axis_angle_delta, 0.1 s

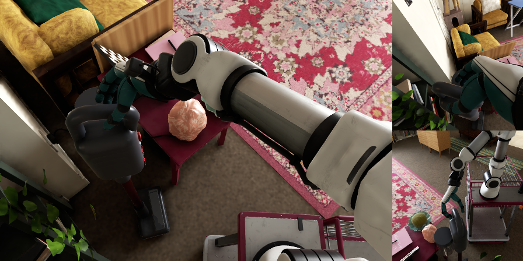R 675 -378 1151, 56 43 -71, 35 -90 -27, 52, tips 15 13 125, 21 80 126, 4 79 125, -12 79 122. Camera 532 -117 1662, -4 -41 -91, -100 -4 7

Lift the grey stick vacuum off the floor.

position: 1.0 0.8 -1.3; gripper: 4.4; thumb: 0.0 0.4 0.0; index: 0.0 -0.5 0.0; middle: 0.0 -0.5 0.0; ring: 0.0 -0.5 0.0
